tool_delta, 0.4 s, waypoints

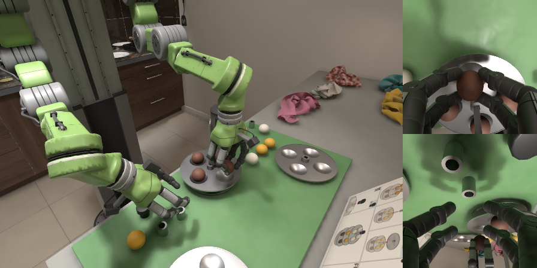R -78 411 348, 53 79 31, -51 0 86, 34, tips 18 -25 147, 18 25 147, -18 26 147, -18 -25 147. L 61 407 459, 0 100 1, -81 0 -59, 18, tips 19 17 146, 18 -17 146, -18 -17 146, -18 17 146. Base. Camera 503, -2 55 84, 100 3 0

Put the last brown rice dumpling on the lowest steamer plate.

R499500501500500500499t500500500i500500500m500500500r500500500 L494504515499501498485t500498499i500503499m500502499r500497499 B500500500
